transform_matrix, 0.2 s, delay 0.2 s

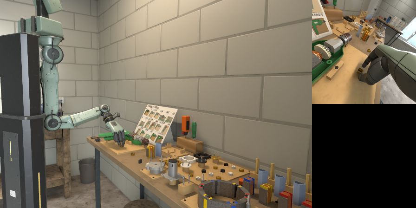R 356 -306 32, 14 -11 -98, -44 -90 4, 14, tips 19 33 149, 21 79 150, 8 52 90, -13 48 80. Base. Camera -816 -1155 431, 89 44 -9, 45 -89 1
matrix: 0.886 -0.444 0.136 0.356 -0.433 -0.895 -0.107 -0.306 0.170 0.036 -0.985 0.032; gripper: 0.014; thumb: 0.019 0.033 0.149; index: 0.021 0.079 0.150; middle: 0.008 0.052 0.090; ring: -0.013 0.048 0.080
base: 0.000 0.000 0.000

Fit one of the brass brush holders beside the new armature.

matrix: 0.886 -0.443 0.137 0.356 -0.432 -0.896 -0.108 -0.306 0.170 0.036 -0.985 0.027; gripper: 0.009; thumb: 0.019 0.037 0.149; index: 0.021 0.076 0.150; middle: 0.008 0.052 0.089
